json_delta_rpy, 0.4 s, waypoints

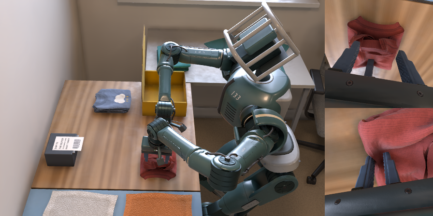R 399 54 19, 6 6 -100, -4 100 6, 18. L 412 196 110, 0 -21 -98, 99 -10 3, 66. Base. Camera 432 1168 1220, -3 -75 -66, -100 1 3

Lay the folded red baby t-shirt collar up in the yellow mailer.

{"right": {"position": {"x": 0.3, "y": 3.4, "z": -1.9}, "rotation": {"roll": -0.2, "pitch": -0.3, "yaw": 0.0}, "grip": 0.08}, "left": {"position": {"x": 0.2, "y": -0.1, "z": -0.1}}, "base": {"forward": -0.2, "left": 0.0, "turn_left": 0.0}}
